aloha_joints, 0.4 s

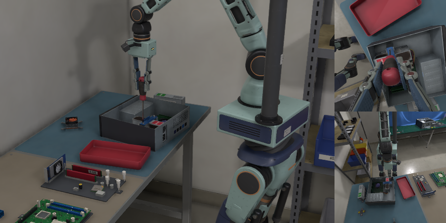R joints -27 23 -16 107 8 51 91, 477 111 258, 0 1 -100, 99 11 0, 29. Torso joints 436. Base. Camera -775 1574 945, 56 -73 -38, -79 -61 0
[-0.465, 0.399, -0.274, 1.866, 0.142, 0.891, 1.583, 0.21, 0.436, 0.000, 0.000, 0.000]

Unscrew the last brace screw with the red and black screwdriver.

[-0.309, 0.394, -0.080, 1.874, 0.043, 0.872, 0.739, 0.14, 0.436, 0.000, 0.000, 0.000]
